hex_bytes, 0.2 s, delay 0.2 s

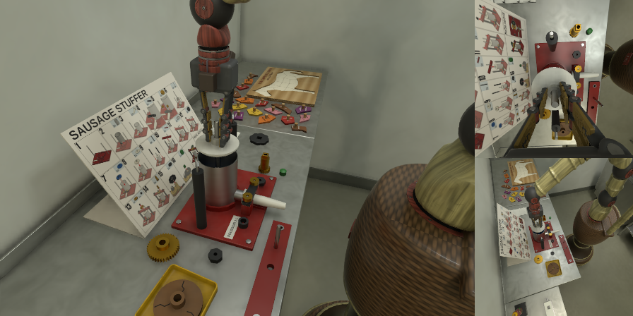R -43 346 583, 1 100 0, 95 -1 -31, 27. Camera 560, 1 58 81, 100 -2 0

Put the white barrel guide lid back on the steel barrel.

7FF80488A800800800DDE
